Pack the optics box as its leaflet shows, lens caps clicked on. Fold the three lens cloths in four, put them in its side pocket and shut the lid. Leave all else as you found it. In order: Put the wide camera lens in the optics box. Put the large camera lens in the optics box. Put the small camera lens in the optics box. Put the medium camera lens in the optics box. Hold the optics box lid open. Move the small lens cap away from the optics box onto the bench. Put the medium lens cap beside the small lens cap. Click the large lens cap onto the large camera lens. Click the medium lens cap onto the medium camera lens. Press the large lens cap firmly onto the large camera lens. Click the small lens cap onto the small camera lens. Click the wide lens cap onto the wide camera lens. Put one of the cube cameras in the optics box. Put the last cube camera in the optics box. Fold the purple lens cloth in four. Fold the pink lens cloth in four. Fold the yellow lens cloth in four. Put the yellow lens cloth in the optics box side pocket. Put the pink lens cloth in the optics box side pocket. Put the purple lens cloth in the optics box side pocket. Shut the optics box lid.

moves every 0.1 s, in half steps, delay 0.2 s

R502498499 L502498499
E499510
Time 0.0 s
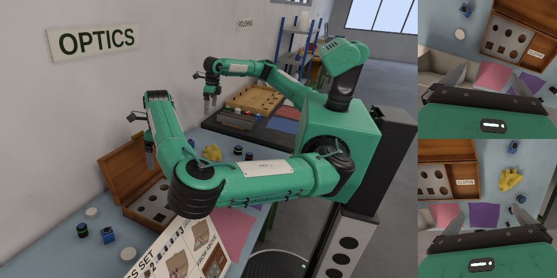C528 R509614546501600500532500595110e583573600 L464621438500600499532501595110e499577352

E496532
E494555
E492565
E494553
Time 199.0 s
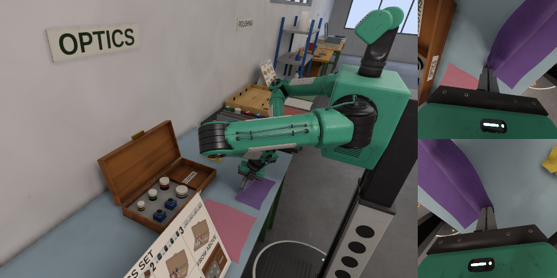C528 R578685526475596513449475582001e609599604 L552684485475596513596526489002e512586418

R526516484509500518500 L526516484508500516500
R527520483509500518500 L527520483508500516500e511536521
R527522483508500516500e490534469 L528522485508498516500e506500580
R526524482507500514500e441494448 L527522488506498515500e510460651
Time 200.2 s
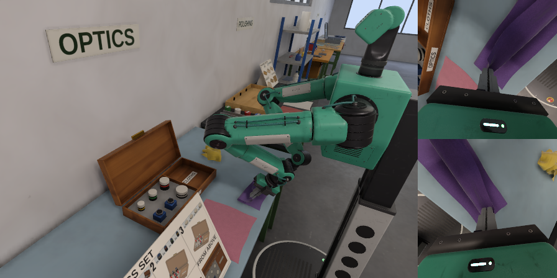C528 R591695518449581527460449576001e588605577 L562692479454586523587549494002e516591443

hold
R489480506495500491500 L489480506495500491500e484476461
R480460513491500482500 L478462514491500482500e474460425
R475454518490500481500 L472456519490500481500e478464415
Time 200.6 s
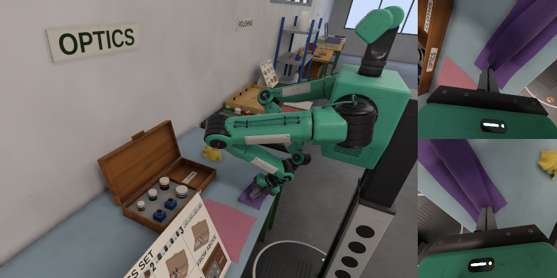C528 R591695518449582527459450576001e588605577 L562692479454586523587549494002e516591443

R475454518490500481500 L472458519490500481500e484470423
R474454516489500479500 L472456519492500480500e489472427
R476458515490500481500 L475458518492500481500e493470447
R489474508494500489500 L485474510494500489500e495474478
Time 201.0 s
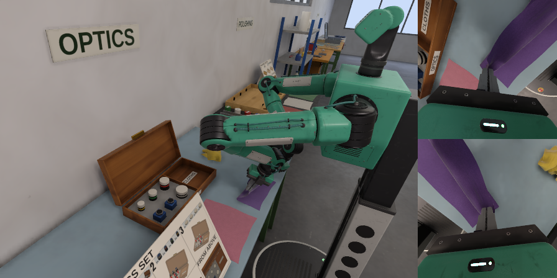C528 R586687521461590520453462580001e589589587 L556684482466593516593535491002e512584427

R499490503 Le499490498
hold
hold
hold
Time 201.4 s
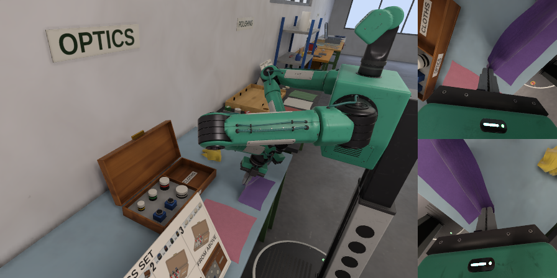C528 R582681523470594516450470581001e590579592 L552678485475596512596526490002e511579420

hold
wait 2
R496486505499500498500 L496486502499500498500
R489472508498500496500 L491474505498498496500
R483466511497500495500 L489468508497498495500
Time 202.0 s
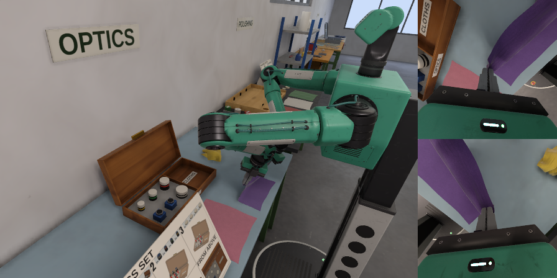C528 R582681523470594516450470581001e590579592 L552678485475596512596526490002e511579421

R481466512496500493500 L485466510497498495500
R476462515496500493500e525468530 L481464512499496494500
R474460518496500493500e533476537 L481464515498496492500
R472460519495498491500e530468532 L479464516496496493500e499478498
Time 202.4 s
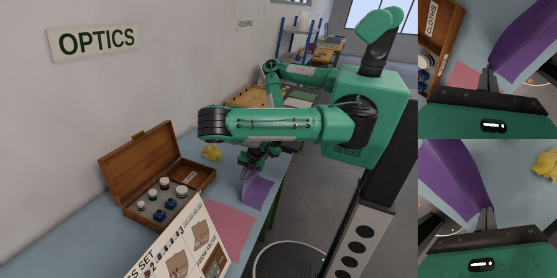C528 R578673526474596514449474582001e592571595 L549671487479597510597522491002e510573419

R470458520494498489500e515478515 L474462516496496493500e500468491
R468458521494500489500e519452515 L474460516498496492500
R465458523493500490500e516444509 L474460518497496490500
R466460520494498489500e517458511 L473462517495496491500
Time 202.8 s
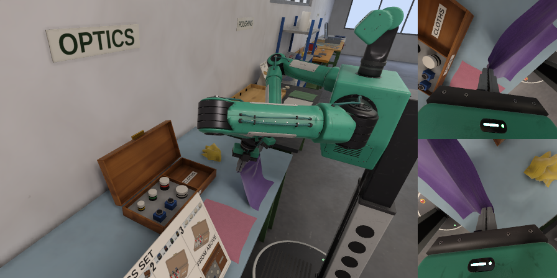C528 R571665530481598510447481582001e598564602 L543663490484598507598516494002e510566417

R466460520494498489500 L473464517495496491500
R466460522495500491500 L474464516497496490500
R470464520495500491500 L476466515498496492500
R473468517495500491500 L478470514496496493500
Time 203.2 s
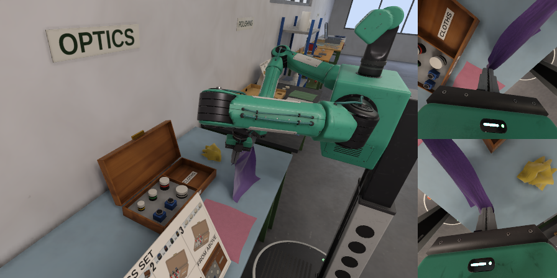C528 R563656535489599505445489583001e602554604 L537655494491600504600509496002e510559416

R475470518495500491500 L480472513496496493500
R477474517496498493500 L481476512497496495500
R478476514497498495500 L483478511498496496500
R483480511497500495500 L487482509498498496500
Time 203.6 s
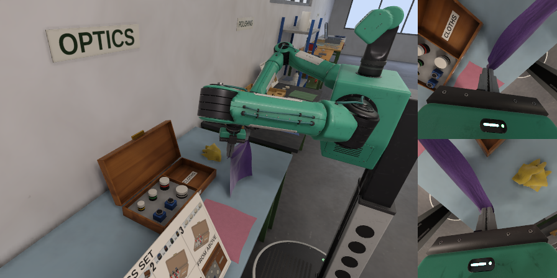C528 R556649539496600502444496583001e605550606 L531649497497600501600503499002e511556415

R489484508497500495500 L490484507498498496500
R493490504
L500496500
hold
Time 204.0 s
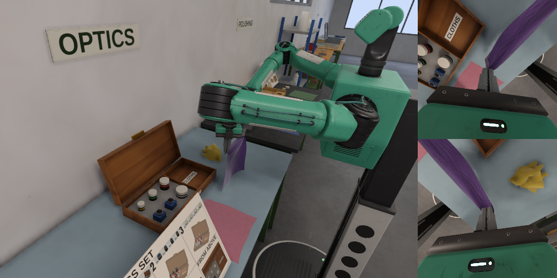C528 R552645542500600499443500583001e606549606 L528645499500600500600500501002e511554415

hold
hold
hold
hold
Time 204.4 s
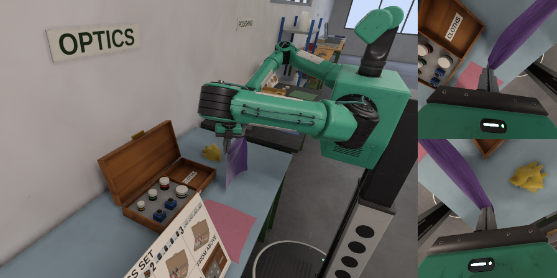C528 R552645542500600500443500583001e606549606 L528645499500600500600500501002e511554415

hold
hold
hold
hold
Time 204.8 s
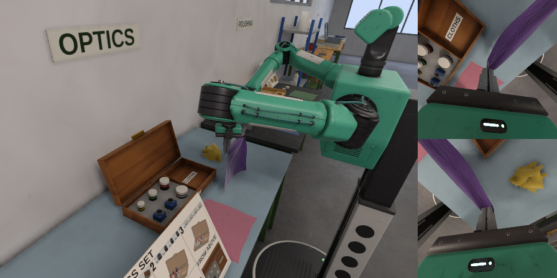C528 R552645542500600500443500583001e606549606 L528645499500600500600500501002e511554415

hold
hold
hold
hold
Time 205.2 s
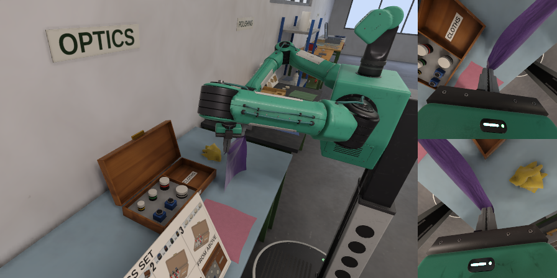C528 R552645542500600500443500583001e606549606 L528645499500600500600500501002e511554415

hold
hold
hold
hold
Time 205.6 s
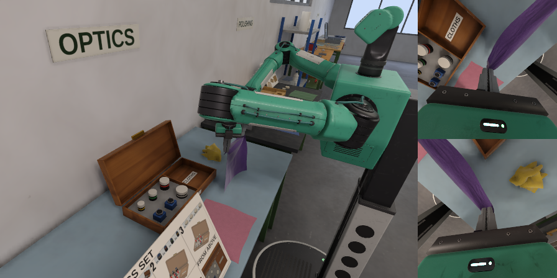C528 R552645542500600500443500583001e606549606 L528645499500600500600500501002e511554415

hold
hold
hold
R496502505 L495502503
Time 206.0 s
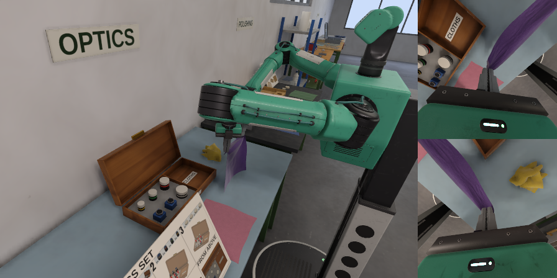C528 R552645542500600500443500583001e606549606 L528645499500600500600500501002e511554415

R487506509 L486504507
R481508512 L481506510
R481506510 L481508510
R484506508 L484508508
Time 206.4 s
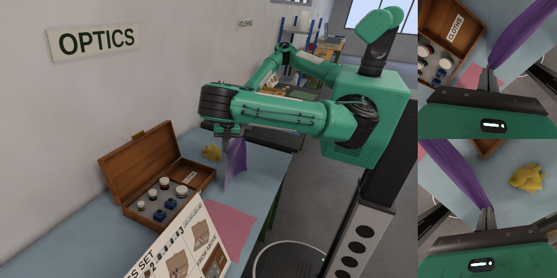C528 R550646543500600500444500583001e606550606 L526646500500600500600500501002e511555416

R493508504 L491508505e499504507
R507512496e493504495 L507512496e500504504
R519514490 L519514490e499504498
R532516483 L534514482
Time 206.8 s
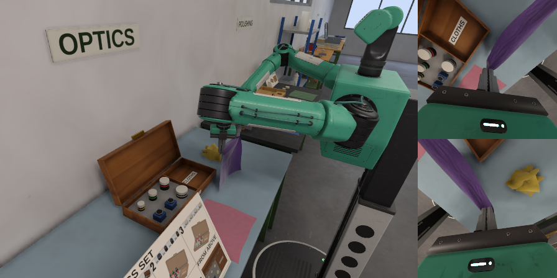C528 R547649545500600499444500583001e605552606 L523649502500600500600500501002e511556417

R542518478 L542518478
R548524475 L546524476
R548530475 L546528476
R548536475 L548534475
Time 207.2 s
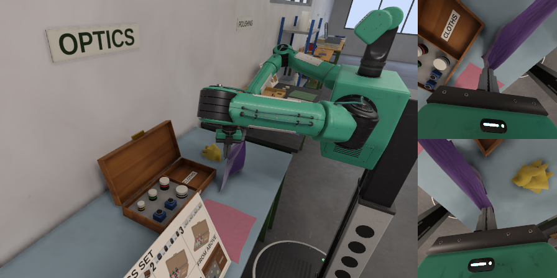C528 R554653541500600500444500583001e604553605 L530653498499600500600501501002e510557417

R548538475 L548540475
R548542475 L548544475
R547546477e485528490 L548546475
R547546477 L546544476
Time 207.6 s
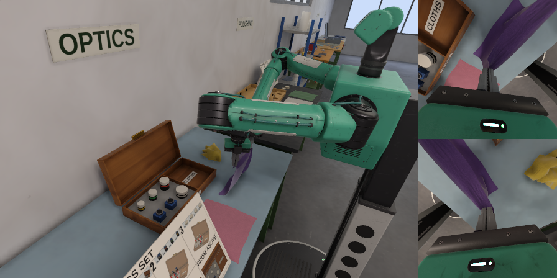C528 R565661535500600500444500583001e603557605 L540661493500600500600500501002e510562416

R548546475 L548544475
R550546474 L548546475
R546546476 L549546477
R546544476 L546544476
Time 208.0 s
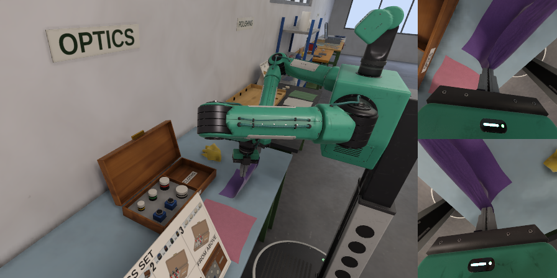C528 R575672530500600500443500583001e601564604 L551672487500600500600500501002e510570418

R546544476 L546544476
R542540478e502556495 L542540478
R539534479e515566503 L539534479
R535528484e514556501 L535528484
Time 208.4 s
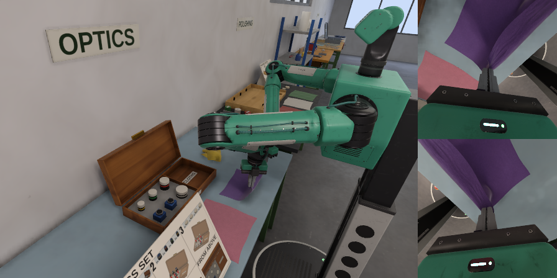C528 R584682525500600500444500583001e599574601 L561682482500600500600500501002e511579419

R527520488 L527520488
R514510493 L514510493
R504502495 L504502495
hold
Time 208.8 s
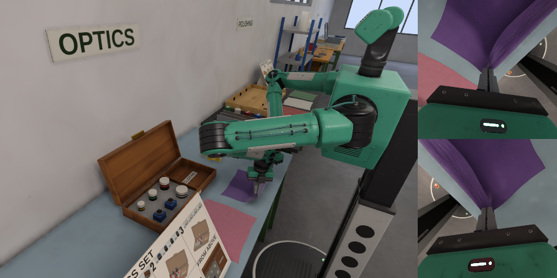C528 R591687522500600500444500583001e601586601 L567687479500600500600500501002e512586421

hold
hold
R491496505502500504500 L495496503502500504500
R481494510504500507500 L483494507504500507500
R469492514506500511500 L471492513506500511500e499488503
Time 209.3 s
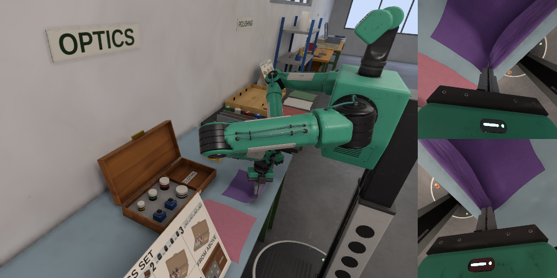C528 R591688522500600500444500583001e601586601 L567688479500600500600500501002e512587421

R460492519507500514500 L460492519507500514500e497484504
R456496523508500516500 L455496522508500516500
R454500524509500518500 L454500524509500518500
R451506523509500518500 L452506525509500518500
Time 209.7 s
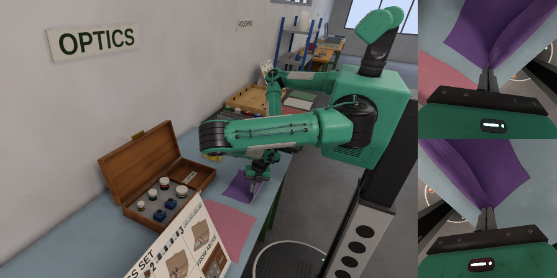C528 R584686525492600504444492582001e600584601 L561686482492600504600508501002e511584421

R451512523508500516500 L451512523508500516500
R458516522508500516500 L457518521508500516500
R463520520508500516500 L463520520508500516500
R467522515507500512500 L468522517507500514500
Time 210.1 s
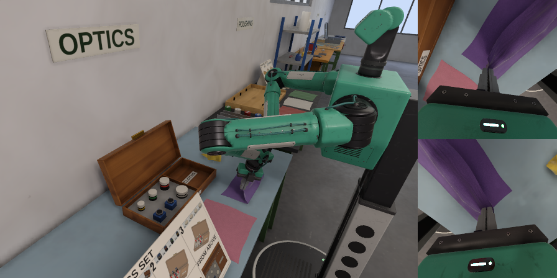C528 R573688530479597510446480581001e599584601 L550688487480597510598520502002e511585421

R474522511506500511500 L474522511506500511500
R482522509504500507500 L481522508504500507500
R488522507503500505500 L487522505503500505500
R494520501 L494520501
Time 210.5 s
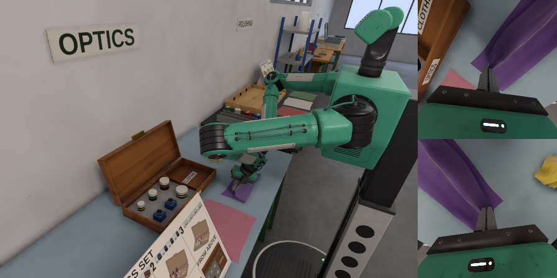C528 R565693534470594515448470580001e599588599 L542693491470594515595530503002e512588422

R497516499 L497516499
R500508500 L500508500
R502502499
hold
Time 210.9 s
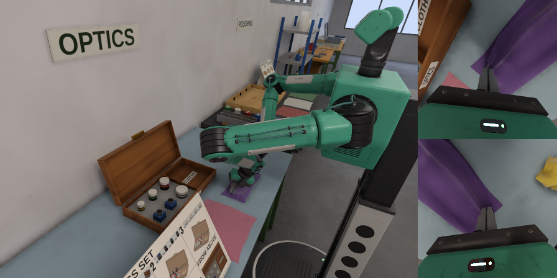C528 R563698535468593517449468580001e599591598 L540698491468593516595532503002e513591422

hold
hold
R502498499500500500520 L502498499500500500520
hold
hold
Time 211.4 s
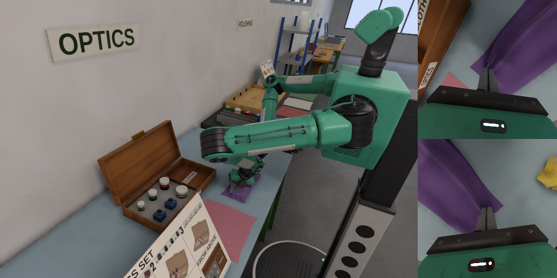C528 R563698535468593516449468580001e599591598 L540698492468593516595532503002e513592423

hold
R502496499500500500515 L502498499500500500514
R502494499 L502494499
R503484501499502498500 L502484499499498498500
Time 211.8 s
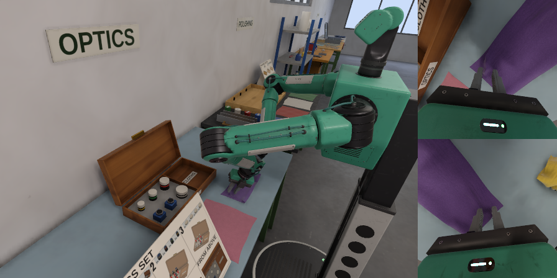C528 R563698534468593516449468580021e599591598 L540698491468593516595532503022e513592422

R505468502496504493500 L503468496498496492500
R508458503492506489500 L501458493495494487500
R509456504490508485500 L502456490493492483500
R514456509488510481500 L504456486491490480500
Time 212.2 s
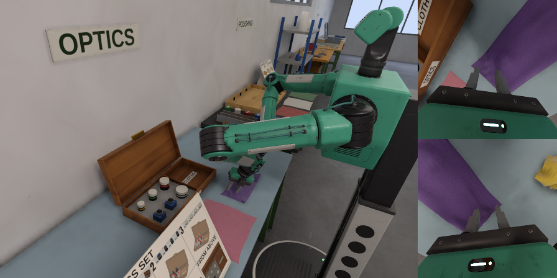C528 R563695535471594516449471581036e599588599 L540695491471594515596529505036e512589421

R519456510487510480500 L503456480491490478500
R517466507490508485500 L504466482493492483500
R508484503494504494500 L503484492498496492500
L504496498
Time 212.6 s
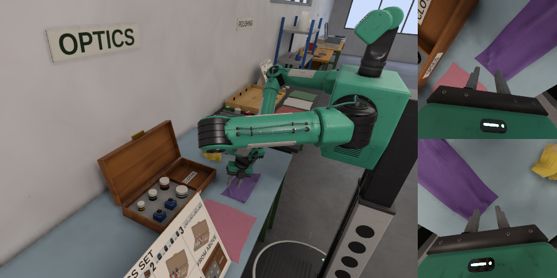C528 R566685536485598509452485586036e602579604 L540685488484598508598515510036e511579417

hold
hold
L502498499
R503498496500502500500 L501498497500498500500
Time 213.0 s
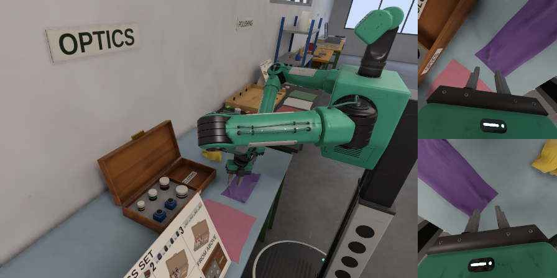C528 R567683537488599506453489588036e603577605 L540683487488599507599511512036e510577415

R497498486499512498500 L496494484499484498500
R490496472497522499500 L492492468500470496500
R484496461497528499500 L487490455500466496500
R481496456498528496500 L484490445500464496497
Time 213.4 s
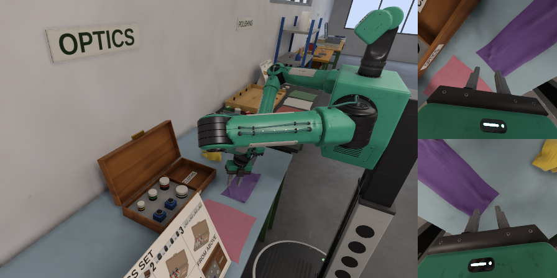C528 R566683535489599506459489591036e602578604 L539683485488599505597510520036e511577414

R480496449496528497500 L483486439500464496500
R478498446497528499497 L484486436499464494500
R476500442497528499500 L482484432499464494500e517486425
R475502441496528497500 L480484432500464496500
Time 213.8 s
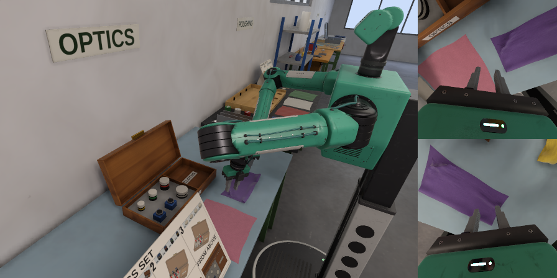C528 R561683525492599507479492597036e596582598 L536680472491600503589507546033e512577400

R474506439496528497500 L481484433500464496500e530502412
R474508437497528499500 L483486434500464496497e536510411
R474510439497528499500 L483486439500464496500e533500430
R474512439497528499500 L485488447499464494500
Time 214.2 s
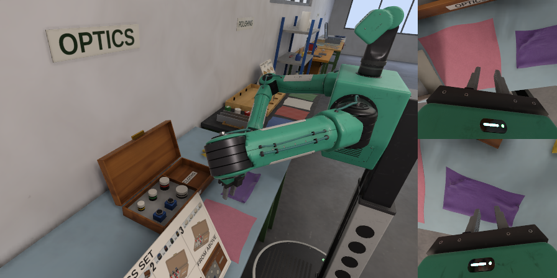C528 R555684511495600506501494600033e589588587 L531677457495600501573503569033e518575381

R477516444496528497500 L488488456499464494500
R477516449496526497500 L490490464500468496500
R479516452496526500500 L496494480501480497500
R481514456496528500500
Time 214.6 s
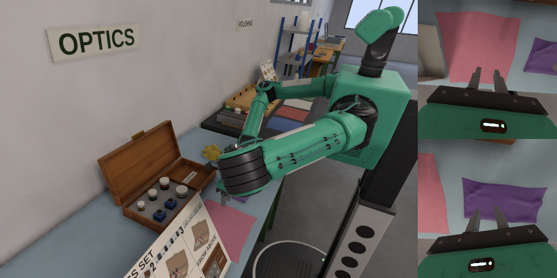C528 R549687498499600505522495597033e583595575 L528675446499600500551500586030e525574366

R485512463497528499500
R489510470497526499500
R494504485497516499500
R500500496
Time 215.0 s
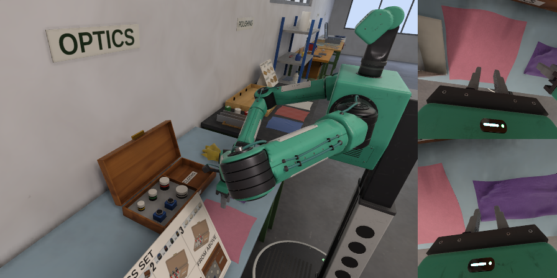C528 R545691488501600503542497591033e581601566 L527675444500600501546499589030e527574363

hold
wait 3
R504498503 L504498503
hold
hold
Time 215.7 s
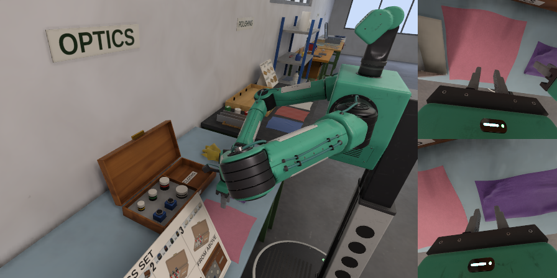C528 R544691487501600502546497589033e581603564 L527675444500600500546499589030e527574363

hold
R506524506
R507546510
R505544509
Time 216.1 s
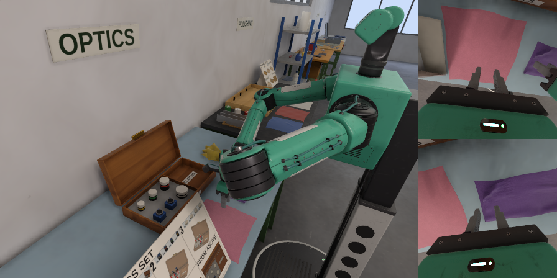C528 R544691487501600502546497589033e581603565 L527675444500600500546499589030e527574363

R503528505
R503518501
R502510499 L503498501
R503506501
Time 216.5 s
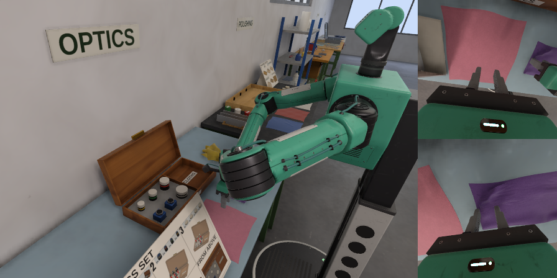C528 R545700489501600502546497589033e583607564 L527675444500600500546499589030e527574363

R503502501500500500497
hold
hold
hold
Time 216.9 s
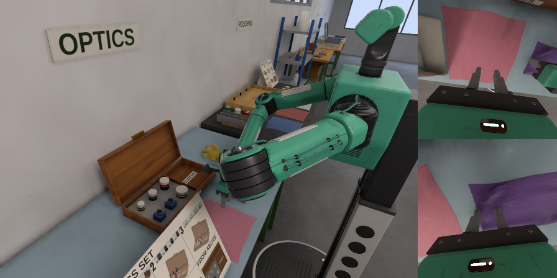C528 R545701489501600502546498589030e583608563 L528675444500600500546499589030e527574363

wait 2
R505502504501500502494
R506502508501500502490
R507502510502500499493
R506502508502500499490
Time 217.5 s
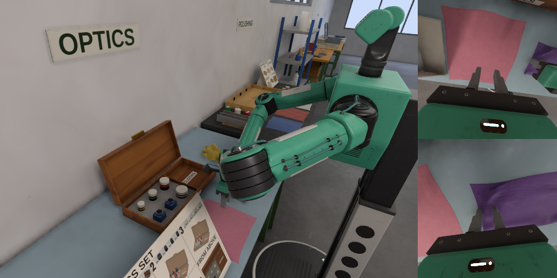C528 R545701489501600502546498589020e583608563 L527675444500600500546499589030e527574363

R506502508
R506502508500500500497
R505502509
R505502509
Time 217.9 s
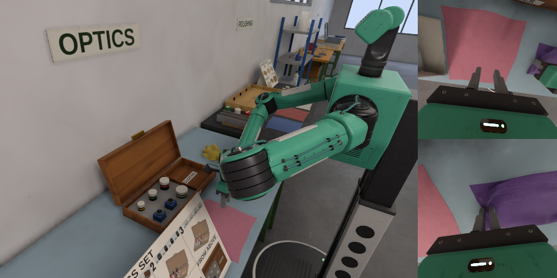C528 R546701490501600502546497589009e583608564 L528675444500600500546499589030e527574363

R507502510
R506502508
R506502506
hold
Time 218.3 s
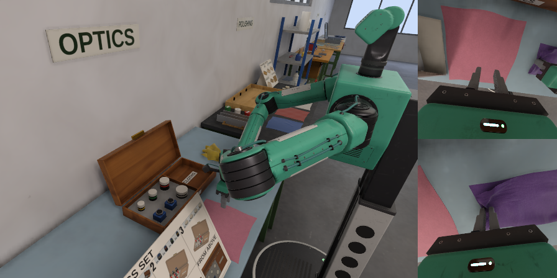C528 R547701491501600502546498589009e584607566 L527675444500600500546499589030e527574363

hold
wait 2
R502496504
R502490504
R504482503500500500495
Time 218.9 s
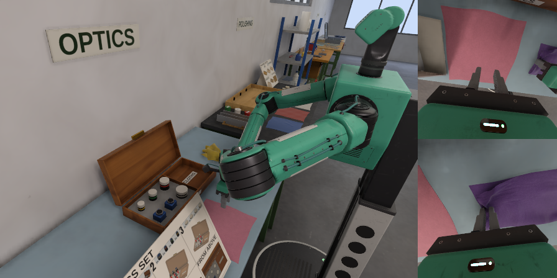C528 R547701492501600502546498589009e584607566 L528675444500600500546499589030e527574363

R504472503
R505464504
R505462504
R505476504
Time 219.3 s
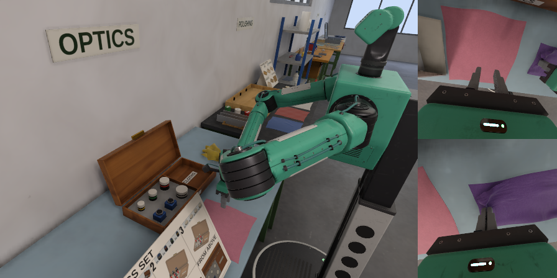C528 R547698492501600502546497589001e583605568 L527675444500600500546499589030e527574363

hold
hold
hold
R501514497498500501500
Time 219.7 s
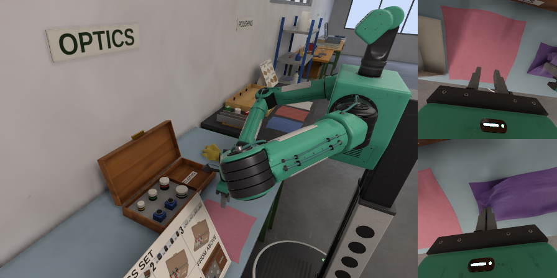C528 R547693493501600502546497589001e583602570 L527675444500600500546499589030e527574363

R499528494496500502500
R500532496
R501526497499500503520
R503514501
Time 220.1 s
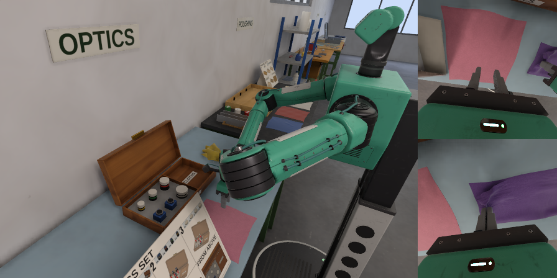C528 R547697492501600501546499589001e584605569 L527675444500600500546499589030e527574363

R505502504500500500534
R506492506
R506488506
R505490504
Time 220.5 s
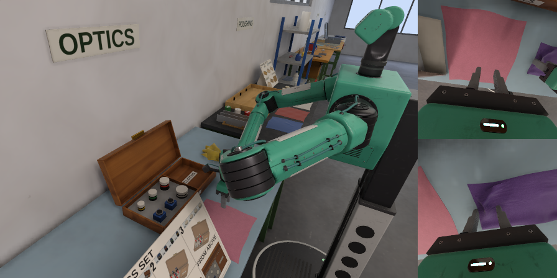C528 R547700492501600501546499589041e584607568 L527675444500600500546499589030e527574363

R505492502
hold
hold
hold
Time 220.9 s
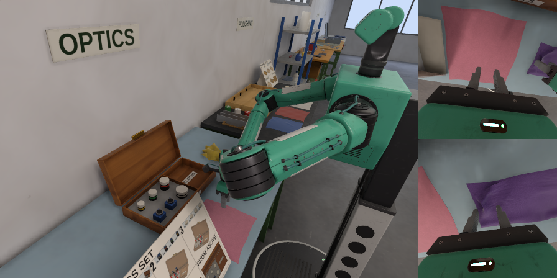C528 R548698493500600501546499589041e584606569 L527675444500600500546499589030e527574363

R504508503
R504516503
R504516503
R501512502
R501506502
